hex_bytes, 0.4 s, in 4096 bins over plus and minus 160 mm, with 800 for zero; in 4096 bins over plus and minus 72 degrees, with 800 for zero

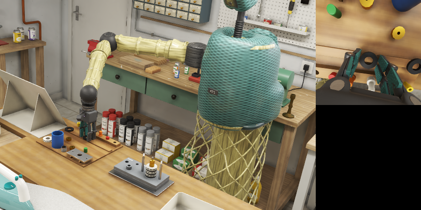R -271 1008 1882, 0 100 0, -72 0 69, 50. Camera 1042, 4 39 92, 100 -9 0

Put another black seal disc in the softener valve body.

8057FB79F800800800A35
